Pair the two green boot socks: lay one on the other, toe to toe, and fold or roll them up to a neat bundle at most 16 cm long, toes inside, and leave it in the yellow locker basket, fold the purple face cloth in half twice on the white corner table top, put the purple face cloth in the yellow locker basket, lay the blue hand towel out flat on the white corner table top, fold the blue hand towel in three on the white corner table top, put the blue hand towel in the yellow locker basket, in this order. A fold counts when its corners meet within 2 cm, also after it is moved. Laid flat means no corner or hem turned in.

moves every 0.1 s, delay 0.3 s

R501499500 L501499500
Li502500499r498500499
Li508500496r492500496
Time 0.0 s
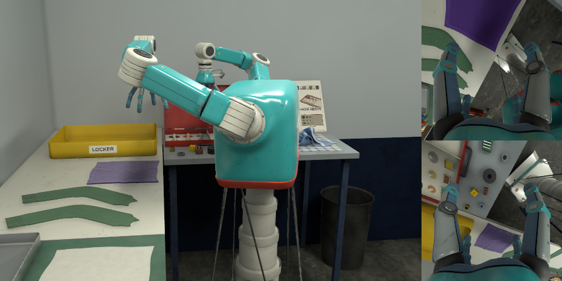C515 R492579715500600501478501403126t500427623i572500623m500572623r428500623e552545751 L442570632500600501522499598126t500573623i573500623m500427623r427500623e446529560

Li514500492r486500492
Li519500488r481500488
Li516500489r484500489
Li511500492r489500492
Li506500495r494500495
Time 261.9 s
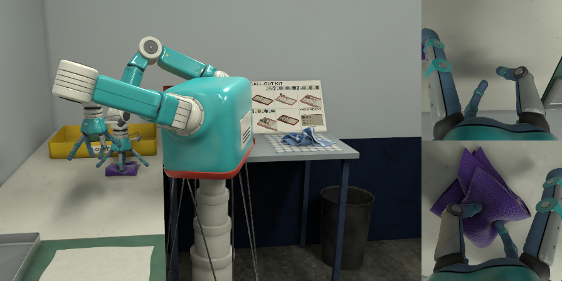C515 R410635651499600500505500400032t500469622i596500609m500515624r404500609e437524687 L405601585500600501576500435025t500519623i595500610m500481623r404500609e415533514

Rm500492499
Rm500493499
Rm500491501
Rm500491500
R501503501t500512497i498500501m500480486r501500501
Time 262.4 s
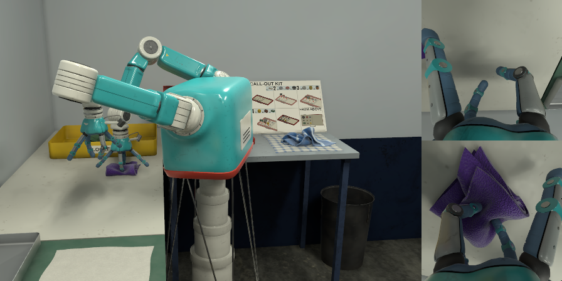C515 R410635651499600500505500400026t500469623i596500609m500508625r404500609e437524687 L405601585500600501576500435025t500519623i595500610m500481623r404500608e415533514

R501503501t500524490i495500504m500467467r503500503
Rt500533482i495500504m500462451r506500505
Rt500530483i495500504m500467460r507500505
Rt500528485i495500504m500469465r506500504
Ri494500504r505500504
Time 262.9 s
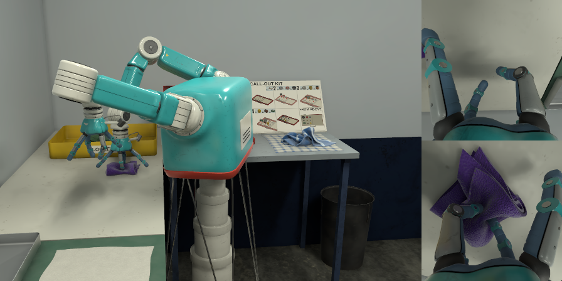C515 R410635651499600500505500400011t500472622i593500611m500496620r405500610e437524687 L405601585500600501576500435025t500519623i595500610m500481623r404500608e415533514

Ri494500504r506500504
Ri494500504
R502499500i494500503
R502494500i494500503r504500503
R502487500500500499500i494500503r505500502
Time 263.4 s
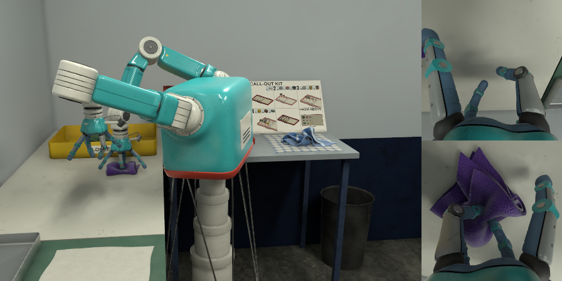C515 R410635651499600500505500400008t500474621i585500616m500495619r414500617e437525687 L405601585500600501576500435025t500519623i595500610m500481623r404500608e415533514

R501481500i495500502r503500502
R501479499i496500502r500500499
R501484500r502500501e504493508
R501490500r501500501
R500495500r503500502
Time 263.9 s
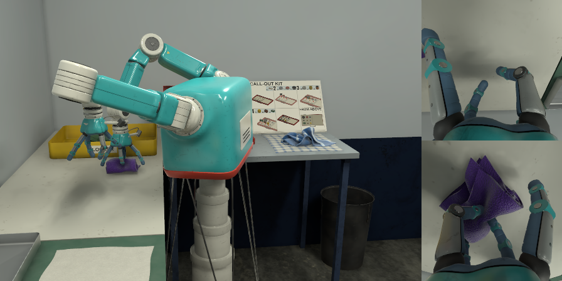C515 R411629651500600500505500400008t500474621i577500621m500496620r420500620e438522689 L405601585500600501576500435025t500519623i595500610m500481623r404500608e415533514

Rr502500501
Rr499500499
Rr498500499
Rr500500499
R501499500499500500500r501500500
R501499500497500500500
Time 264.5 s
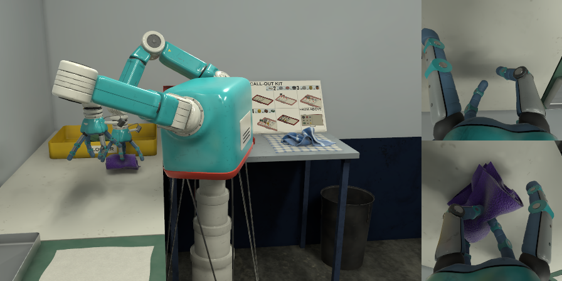C515 R411626651500600500505500400008t500474621i576500622m500496620r423500622e439519691 L405601585500600501576500435025t500519623i595500610m500481623r404500608e415533514

R501500501493500500500r502500501
R500501501489500500500
R500501501485501500500r502500501
R500502501483500499500m500468464
R500503502486500499500
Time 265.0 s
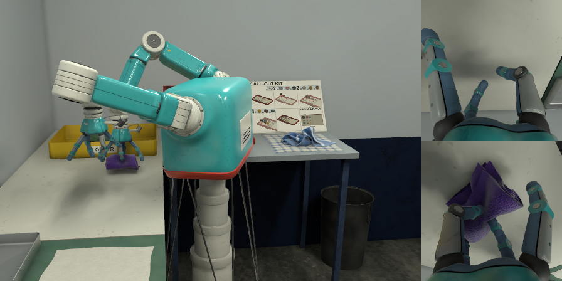C515 R411626651501600495505495400008t500475621i576500622m500496620r423500621e439520694 L405601585500600501576500435025t500519623i595500610m500481623r404500609e415533514

R501505503495500500500m500467463
R501506503504500501500m500466463
R501505503510500501500
R500505504512500501500
R500505504513500501500m500466463
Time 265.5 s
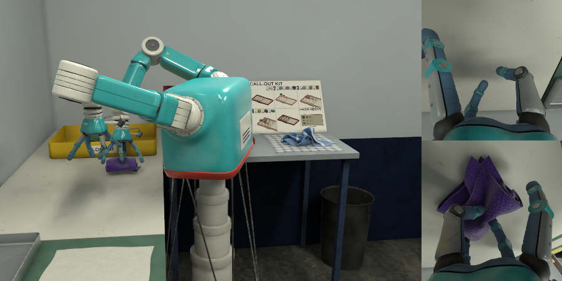C515 R411628652502596473504473404008t500475621i576500622m500497621r424500622e437526709 L405601585500600501576500435025t500519623i595500610m500481623r404500609e415533514

R501504504513500500500
R501503503510500500500t500527484
R501501502506500500500t500528484m500467464
hold
R501499500501500500500m500467464
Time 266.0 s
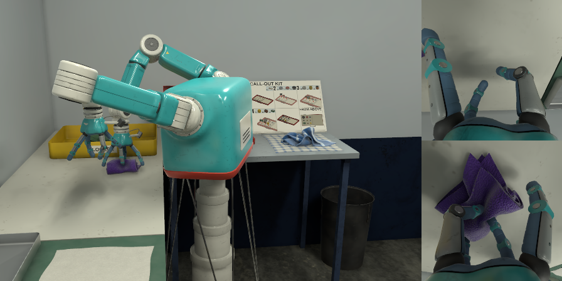C515 R411632654500600494504494400007t500474622i576500622m500495620r424500622e438523695 L405601585500600501576500435025t500519623i595500610m500481623r404500609e415533514

Rm500467464
hold
Rm500467463
R500500500
R500501500m500467463
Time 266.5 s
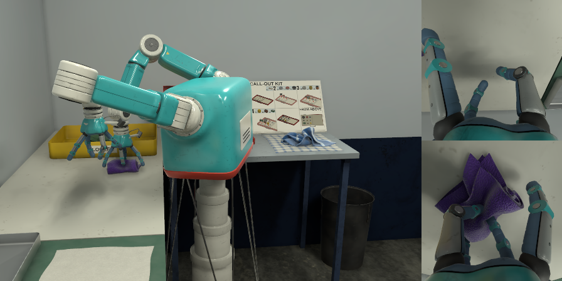C515 R411632655500600500504500400007t500473622i576500622m500493620r424500622e438522691 L405601585500600501576500435025t500519623i595500610m500481623r404500609e415533514

R501501500
R501501500
Rt500530483m500467463
hold
hold
Rm500466463
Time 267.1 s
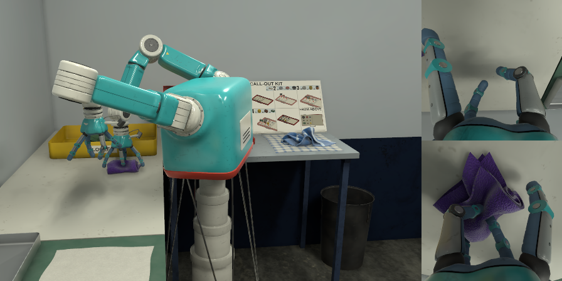C515 R410633655500600500504500400007t500473622i576500622m500493620r424500622e437523691 L405601585500600501576500435025t500519623i595500610m500481623r404500609e415533514

R501501500
R501500500t500530483m500468465
R501498501t500525489i507500497m500482482r493500497
R501497501t500516497i514500492m500508498r486500492
Rt500510500i516500490m500525502r484500490
Rt500509500i513500491m500525501
R501498499t500507500i510500492m500522500r492500493
Ri506500496m500515499r494500495
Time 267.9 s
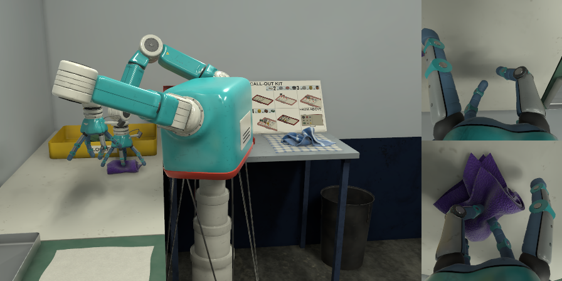C515 R411632655500600500504500400010t500475623i584500618m500499622r416500618e438523691 L405601585500600501576500435025t500519623i595500610m500481623r404500608e415533514

Rm500506500
R500499500t500499500m500500501
R500500500t500497499m500497501
Rt500494500m500499501
R501501500t500493500
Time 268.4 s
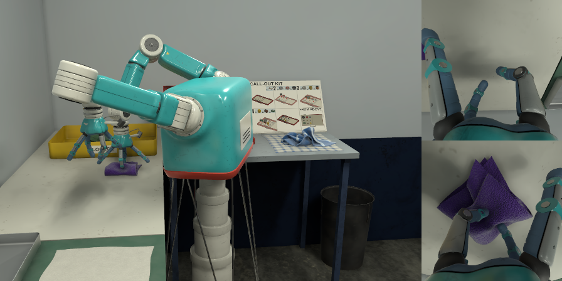C515 R411632655500600500504500400027t500484623i596500609m500524622r404500608e438522691 L405601585500600501576500435025t500519623i595500610m500481623r404500608e415533514

Rt500494500m500501500
R501501500t500495500
Rt500494500m500503500
R500501500
Rt500493500m500505500
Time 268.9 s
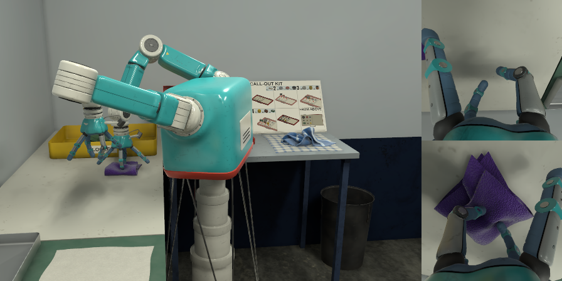C515 R411633655500600500504500400032t500477623i596500609m500523623r403500608e437523691 L405601585500600501576500435025t500519623i595500610m500481623r404500609e415533514

R501500500t500494501
R501500500t500492501m500506500
Rt500493501
Rt500491500m500506500
R501500500
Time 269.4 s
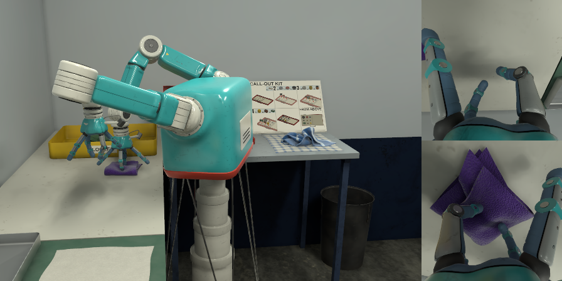C515 R411634655500600500504500400043t500471622i596500609m500527623r403500608e437523690 L405601585500600501576500435025t500519623i595500610m500481623r404500608e415533514

Rt500491500m500506500
R501500500
Rt500495501m500503500
R500500500t500499501m500496500
Rt500510499i497500502m500484496r502500502
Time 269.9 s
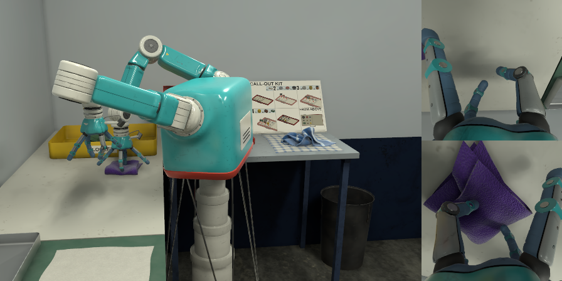C515 R411634655500600500504500400059t500461622i596500609m500534623r403500608e437523690 L405601585500600501576500435025t500519623i595500610m500481623r404500608e415533514

Rt500520495i495500504m500472490r504500504
R501500500t500525492i495500504m500469485r507500505
Rt500516496i495500504m500482493r506500505
Rt500505500i495500504m500497501r505500504
Rt500498503i494500504m500506506r506500504
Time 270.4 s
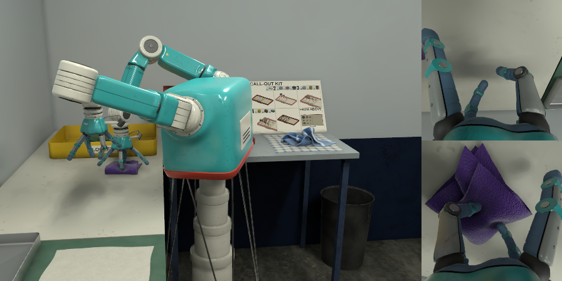C515 R410634655500600500504500400032t500472620i593500611m500517618r406500610e437524690 L405601585500600501576500435025t500519623i595500610m500481623r404500609e415533514

Ri494500504m500505505
Rt500499502i494500504m500503504r505500503
Rt500502501i494500503m500499502r504500503
Rt500509498i497500502m500488495r503500502
Rt500518492i498500501m500476485r502500501
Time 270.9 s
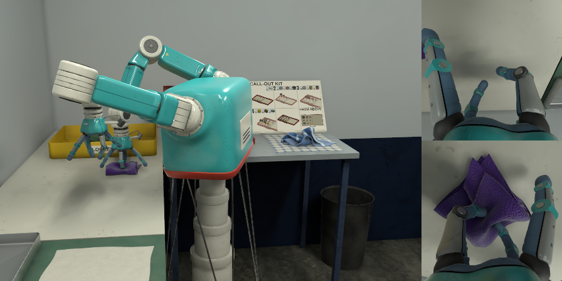C515 R411634655500600500504500400020t500479620i585500617m500513619r415500617e437524690 L405601585500600501576500435025t500519623i595500610m500481623r404500609e415533514

R500499500t500514493i501500500m500481488r499500499
R500498500t500500499i507500496m500500499r493500495
R500496500t500486503i511500493m500519505r490500493
R501493500500499501500t500482504i510500493m500526506r489500492
R501491501t500482504i507500495m500527505r491500493
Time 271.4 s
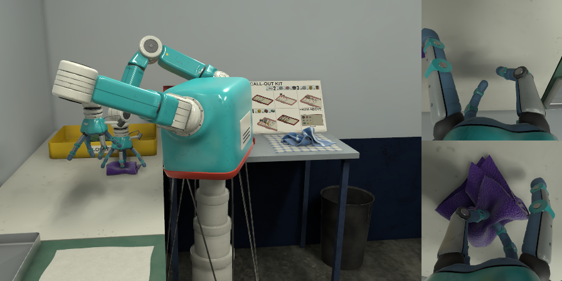C515 R411634655500600500504500400007t500486619i582500619m500507618r417500619e437524690 L405601585500600501576500435025t500519623i595500610m500481623r404500609e415533514

R500489502t500486502i505500496m500515502r494500495
R500486503t500491501m500506500
R500483505t500499500i503500497
R500480507t500511500m500495500
R500479511t500513499i502500498
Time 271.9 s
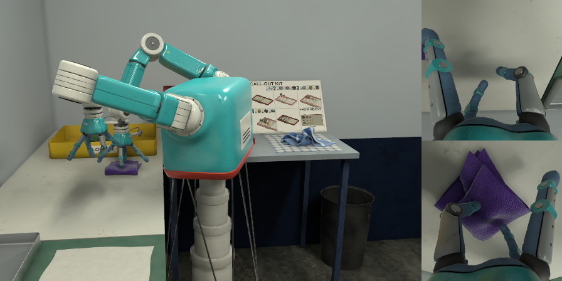C515 R410630656500600500505500400055t500464624i593500611m500533623r405500609e438521691 L405601585500600501576500435025t500519623i595500610m500481623r404500609e415533514

R500480515t500507499m500495500
R500482518t500504500m500495500
R500485516t500504499m500494499
R500488512t500513495i500500499m500483493r504500503
R500493507t500504499i502500498m500495499r500500501
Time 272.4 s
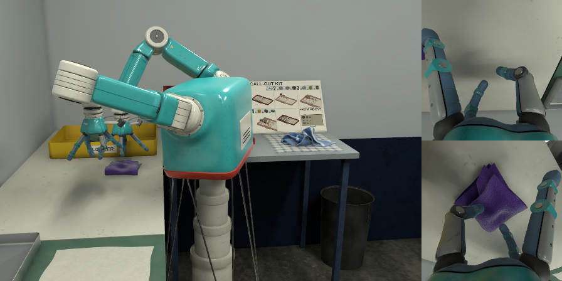C515 R410620661500600500505500400042t500473623i594500611m500529623r404500608e442515698 L405601585500600501576500435025t500519623i595500610m500481623r404500609e415533514

Rt500497501i503500497m500502501r499500499
Ri502500498
Ri502500498
hold
Rt500491500i502500498m500509500
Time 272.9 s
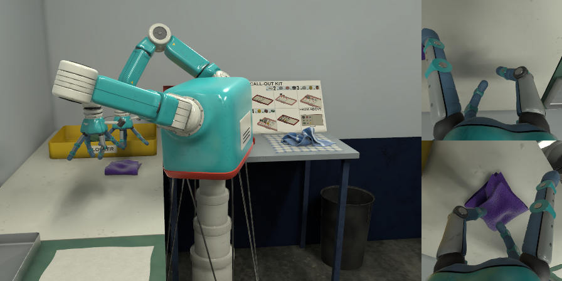C515 R410616666500600500505500400030t500478622i593500611m500521622r405500609e445512704 L405601585500600501576500435025t500519623i595500610m500481623r404500608e415533514

R501499498t500483500i502500498m500517500
R501501497i502500498m500516500
R501502496
R501504495
R501504494i504500497
R501504494
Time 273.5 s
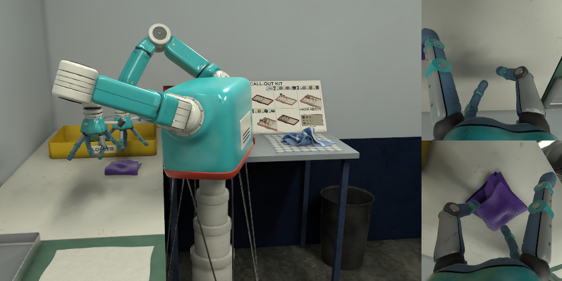C515 R410617665500600500505500400061t500462623i590500614m500536623r404500608e445512703 L405601585500600501576500435025t500519623i595500610m500481623r404500608e415533514

R501504494
R501504494i503500497
R501504494i503500497
R501504494i503500497
R501504494i502500498
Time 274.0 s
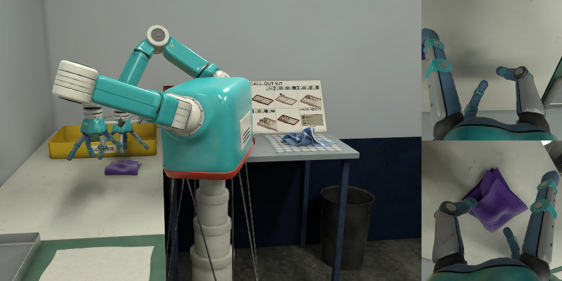C515 R410620663500600500505500400069t500458623i593500612m500541623r404500608e443514700 L405601585500600501576500435025t500519623i595500610m500481623r404500608e415533514

R501504494
R501503495
R501503496i502500498
R501502497i502500498
R501500498i502500498
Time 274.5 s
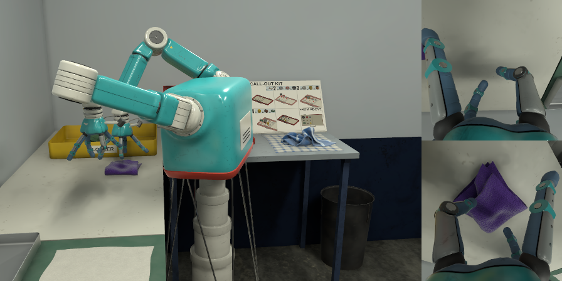C515 R410623659500600500505500400069t500458623i592500612m500541623r404500608e442516697 L405601585500600501576500435025t500519623i595500610m500481623r404500609e415533514

hold
hold
Ri504500497
hold
R500501500
R500506500i503500497
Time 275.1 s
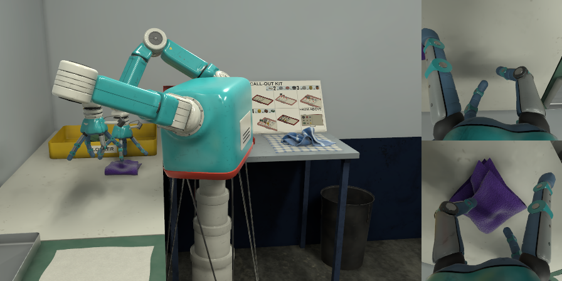C515 R410624658500600500505500400069t500458623i590500614m500541623r404500608e441517695 L405601585500600501576500435025t500519623i595500610m500481623r404500609e415533514

R501511500i503500497
R501516500i503500497
R501515500501499500500i502500498
R501511500
R501506500500500500500
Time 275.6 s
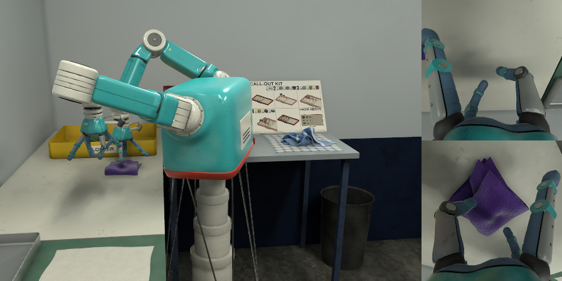C515 R410627658500600500505500400069t500458623i593500612m500541623r404500608e440518694 L405601585500600501576500435025t500519623i595500610m500481623r404500609e415533514

Ri502500498
Ri502500498
Ri502500498
hold
R500500500
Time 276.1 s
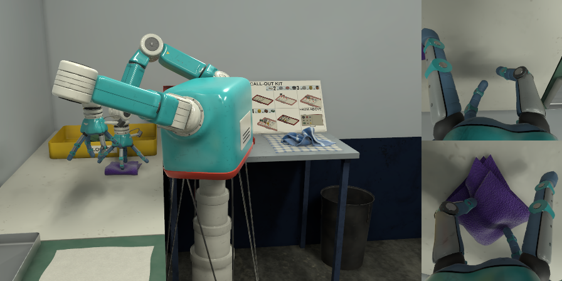C515 R410632658500600500506500400069t500458623i591500613m500541623r404500608e438522692 L405601585500600501576500435025t500519623i595500610m500481623r404500609e415533514

R500501500i504500497
R501503500
R501503500
R501503500i503500497
R501503500i503500497
R501504500i503500497
R501503500i502500498
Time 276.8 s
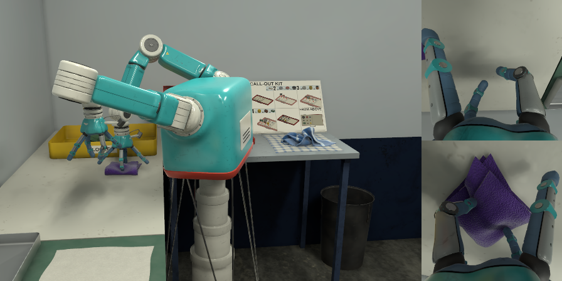C515 R410634658500600500506500400069t500458623i593500612m500541623r404500608e438523692 L405601585500600501576500435025t500519623i595500610m500481623r404500609e415533514

R501502500
R501502500t500500501m500501501
Ri502500498
R501503500i502500498
Rt500505500i505500496m500495500
hold
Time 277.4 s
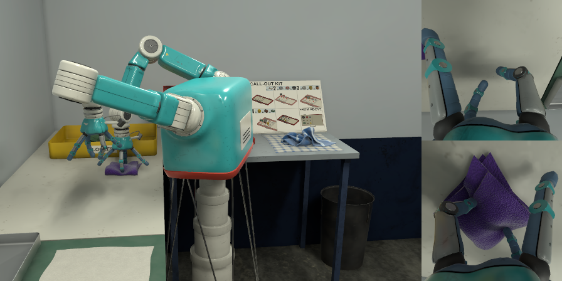C515 R410635658499600501506501400069t500458623i591500613m500541623r404500608e437523691 L405601585500600501576500435025t500519623i595500610m500481623r404500609e415533514

Rm500495500
Rt500505500m500495500
Rt500505500m500495500
Rm500495500
R501503500t500505500m500495500
Rt500505500m500495500
Rm500495500
